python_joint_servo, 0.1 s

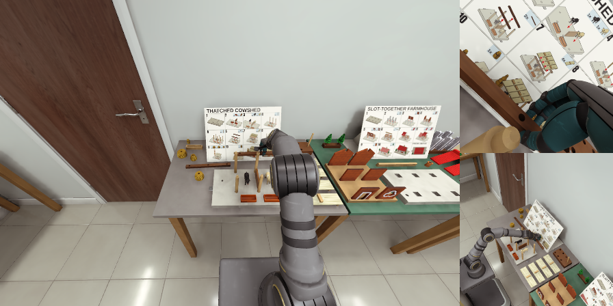R joints -11 34 -22 87 38 23 -33, 633 -29 103, 7 0 -100, 100 0 7, 13, tips 13 25 104, 20 51 105, 5 51 105. Torso joints 484. Base. Camera 23 157 662, 74 -2 -68, -2 -100 0
arm.servo_j([-0.187, 0.601, -0.376, 1.516, 0.657, 0.404, -0.575])
arm.gripper.move(0.013)
arm.move_thumb(0.013, 0.025, 0.104)
arm.move_index(0.020, 0.051, 0.105)
arm.move_middle(0.005, 0.051, 0.105)
torso.move(0.484)
base.move(0.000, 0.000, 0.000)

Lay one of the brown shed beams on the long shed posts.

arm.servo_j([-0.305, 0.461, -0.505, 1.513, 0.522, 0.549, -0.429])
arm.gripper.move(0.000)
arm.move_thumb(0.014, 0.041, 0.099)
arm.move_index(0.019, 0.043, 0.102)
arm.move_middle(0.005, 0.044, 0.102)
